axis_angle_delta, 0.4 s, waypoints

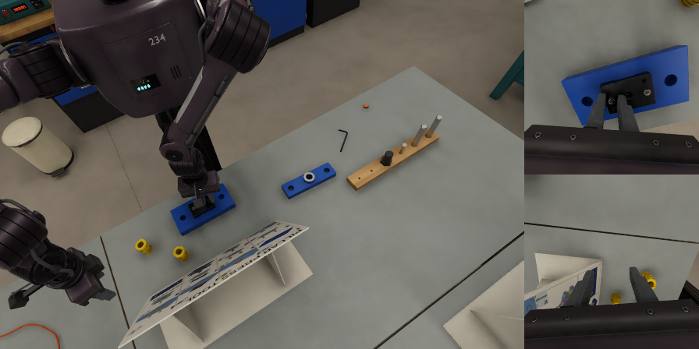R 479 -314 167, 0 0 -100, -95 -30 0, 52. L 312 -23 52, 0 0 -100, -27 -96 0, 17. Base. Camera 792 17 856, -51 16 -85, 42 90 -9

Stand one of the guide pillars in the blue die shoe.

right position: 0.0 0.0 0.0; rotation: -0.97 0.06 -0.25 0.1
left position: 0.3 0.9 2.3; rotation: -0.01 -0.01 1.00 8.8; gripper: 3.6
base: 0.0 0.0 0.0
